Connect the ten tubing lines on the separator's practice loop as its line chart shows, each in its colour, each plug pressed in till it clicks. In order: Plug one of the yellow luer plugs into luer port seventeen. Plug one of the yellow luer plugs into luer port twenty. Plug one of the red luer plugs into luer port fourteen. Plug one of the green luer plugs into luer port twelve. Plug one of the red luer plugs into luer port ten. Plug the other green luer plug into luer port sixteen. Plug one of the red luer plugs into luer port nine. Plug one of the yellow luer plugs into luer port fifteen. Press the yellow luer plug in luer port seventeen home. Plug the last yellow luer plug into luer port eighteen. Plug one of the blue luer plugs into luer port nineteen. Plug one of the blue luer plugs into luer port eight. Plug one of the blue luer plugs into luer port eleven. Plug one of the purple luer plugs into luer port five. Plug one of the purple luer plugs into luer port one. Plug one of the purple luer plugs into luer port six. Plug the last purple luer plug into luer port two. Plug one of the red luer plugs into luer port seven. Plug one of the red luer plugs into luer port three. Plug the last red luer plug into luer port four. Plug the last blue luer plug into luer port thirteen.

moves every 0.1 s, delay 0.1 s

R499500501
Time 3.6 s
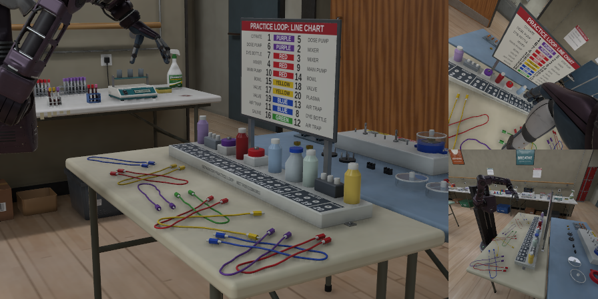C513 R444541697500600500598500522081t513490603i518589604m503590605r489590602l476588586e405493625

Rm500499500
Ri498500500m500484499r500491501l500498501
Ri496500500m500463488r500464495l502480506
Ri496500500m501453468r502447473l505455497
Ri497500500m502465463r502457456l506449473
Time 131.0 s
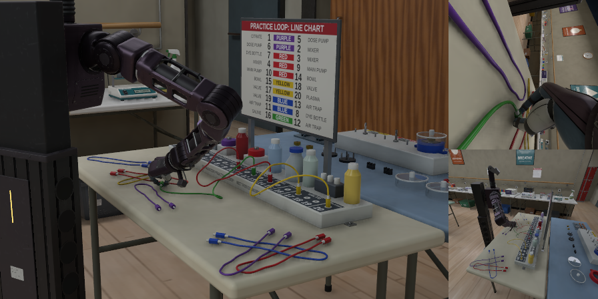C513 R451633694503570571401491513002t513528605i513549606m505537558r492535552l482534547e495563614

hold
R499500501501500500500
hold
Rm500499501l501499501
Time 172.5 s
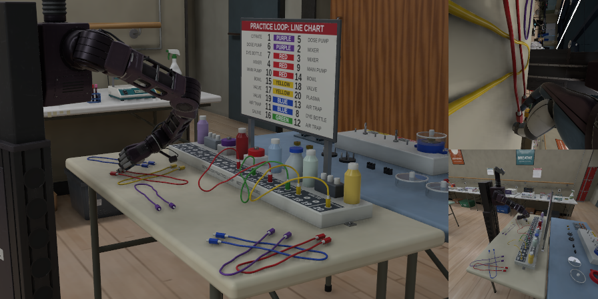C513 R415634734430567526457490410011t510523604i513556605m505537562r492534555l482533550e470566696

R498501500499500500500t502506500i500495500
Rt502506500i500495500
Rt503506500i501495500
Rt503506500i501495500
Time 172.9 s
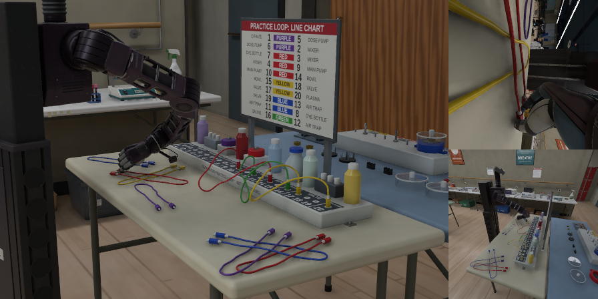C513 R415634735430567526457490410004t510527605i513550605m505537563r492534555l482533550e470566696

Rt503505499i501496499
Rt504513496i502489496m500500498r500500498l501500499
Rt505520492i503482492m500500497l501500498
Rt504521491i503480490r500500497
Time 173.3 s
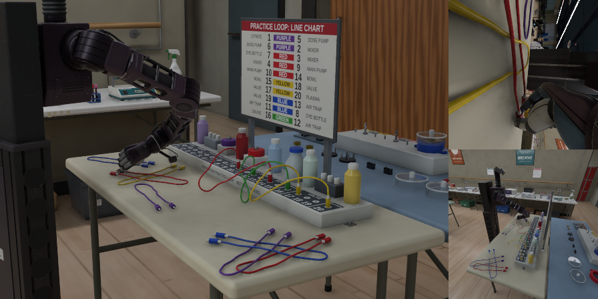C513 R415634735430567526457490410001t510530605i514549606m505537562r492534554l482533549e470566696

Rt504521491i503479490m500500497l500500498
Rr500500498l500500498
Rt505520492m500500497r500500498
Rt506520492r500500498l500500498
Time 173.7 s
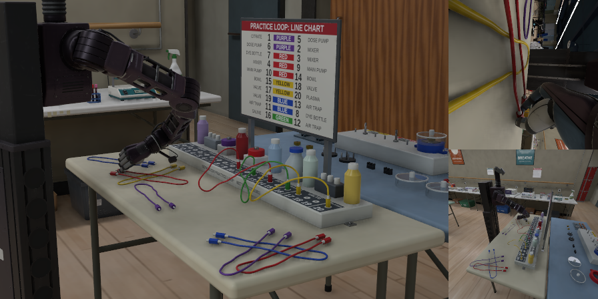C513 R415634734430567525457489410000t509531604i514549605m505537558r492534552l482533547e470566696

R500499500
R501495500m500500498r500500498l500501498
R505489501t505518494i503482493m500500498r500500498
R516478502501500499500t505511496i502488496m500500498r500501498l500501498
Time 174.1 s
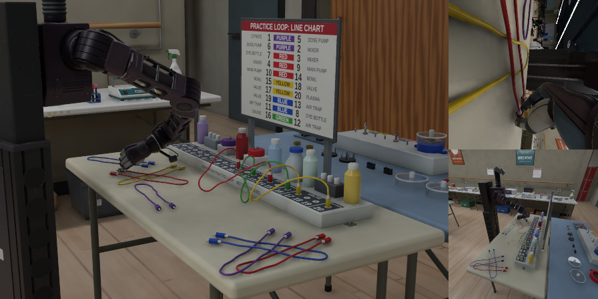C513 R415633734430567525457489410000t510531604i514549605m505537556r492534549l482534545e470566696

R530469502502499497500t505510497i502490497m500500498e518471495
R541467502504498493500t504510497l500501499e520459496
R546469502506496488500t503512497i501488496m500501498r499501499
R544474503507496486500t502510497i501489496
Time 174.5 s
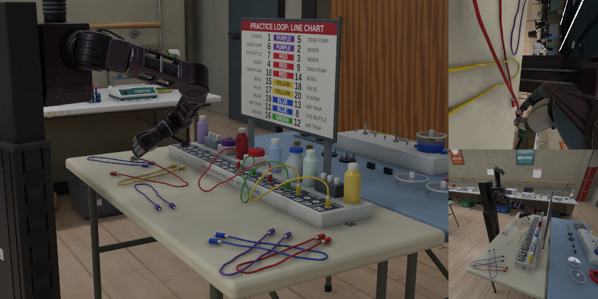C513 R428622735434570527458496409001t512530605i514549606m505537553r492535548l482535543e477555694

R540479502507497486500
R528486501505498490500t502511496
R515492501503499494500
R505497501
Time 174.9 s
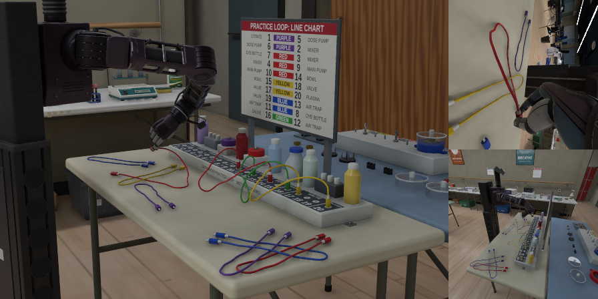C513 R443615736445577531462510408002t511529605i514549606m505538552r491536547l482535543e482542690

hold
hold
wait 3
R498500499
hold
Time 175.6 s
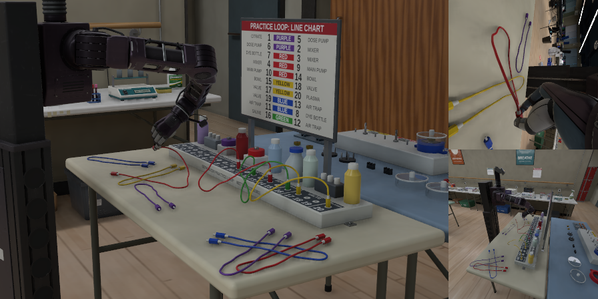C513 R444614736446578532462511408002t511529605i514549606m505538552r491536547l482535543e482541690

hold
hold
hold
B499503500
B497511500
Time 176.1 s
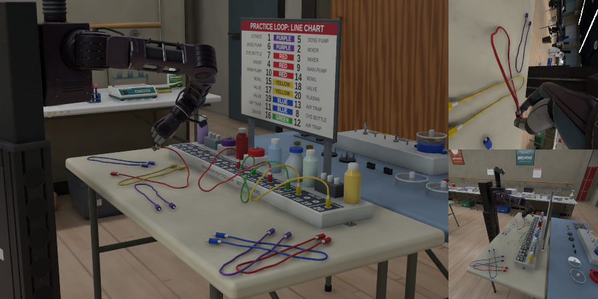C513 R444614736446578532462511408002t511529605i514549606m505538552r491536547l482535543e482541690

B495523500
R496499502500500499500 B492535499
B489546499
B487556499
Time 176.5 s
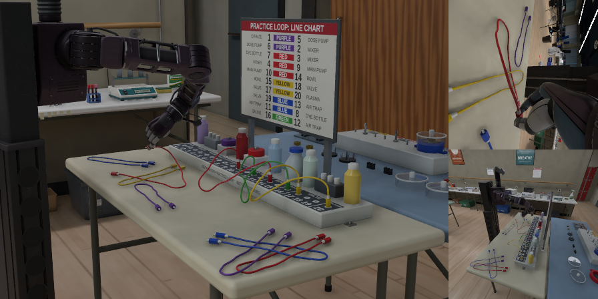C513 R437614740446578532462511408002t511529605i514549606m505538552r491536547l482535543e475541694

B485561499
B485564499
B484566499
B485564499
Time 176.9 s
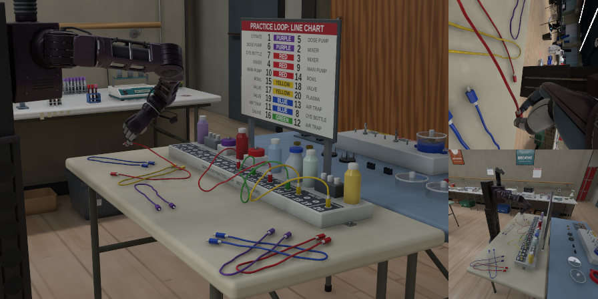C513 R415614754446578532462511408002t511529605i514549606m505538552r491536547l482535543e454541707

B486560499
R500500499 B488554500
B489544500
B492533500
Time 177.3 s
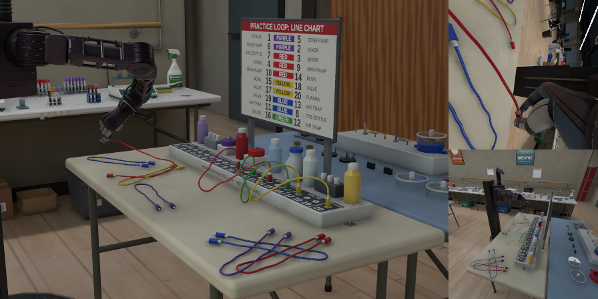C513 R393614768447578532462511408002t511529605i514549606m505538552r491536547l482535543e432541721

B495522499
hold
hold
hold
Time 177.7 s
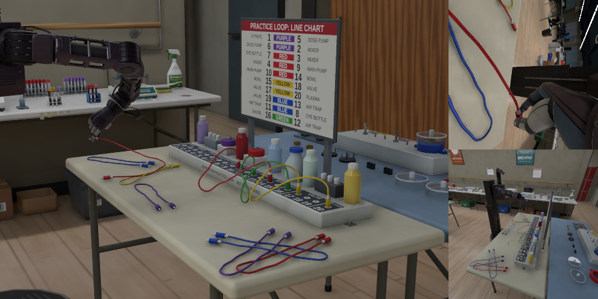C513 R385614773447578532462511408002t511529605i514549606m505538552r491536547l482535543e423541726

hold
hold
hold
hold
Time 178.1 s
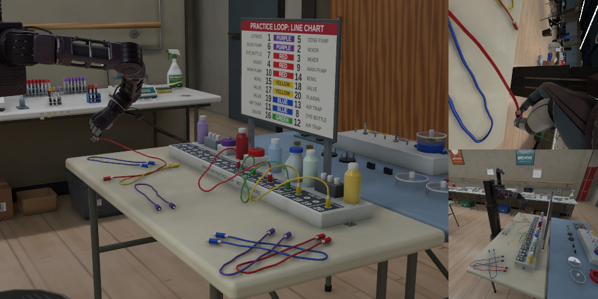C513 R386614773447578532461511408002t511529605i514549606m505538552r491536547l482535543e424541726

hold
hold
hold
hold
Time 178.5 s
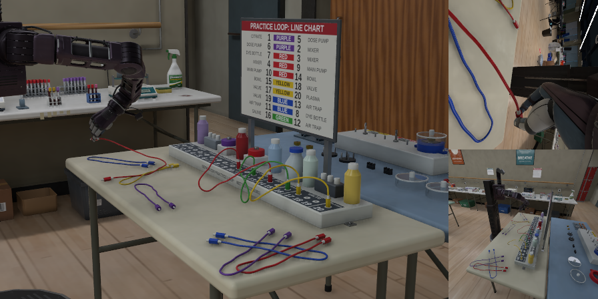C513 R386614773446578532462511408002t511529605i514549606m505538552r491536547l482535543e424541726

hold
hold
Rt501511497
R501499499
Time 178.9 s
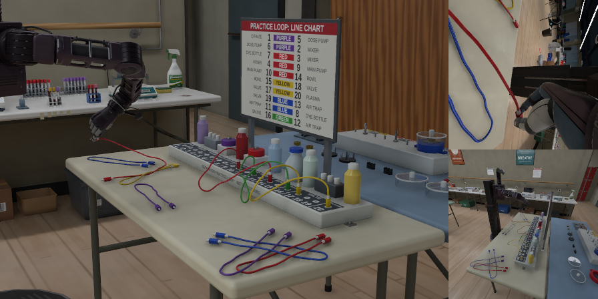C513 R385614773447578532461511408002t511529605i514549606m505538552r491536547l482535543e424541726

R506499496
R514495493501499497500
R521487489503497491500
R521479489507492486500
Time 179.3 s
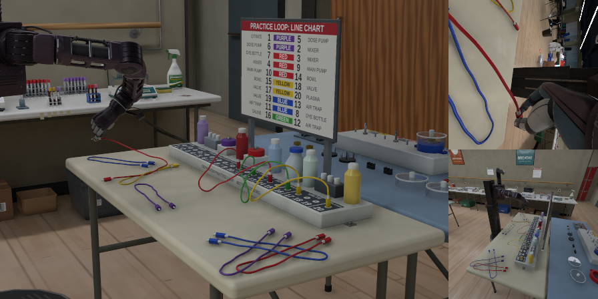C513 R388614772447579532462512408001t510529605i514548606m505538552r491536547l482535543e425541724

R514476493511484484500
R513476494512480483500t503512497i501488496
R522480489512480480500t503511497i501489496
R534486481511485480500
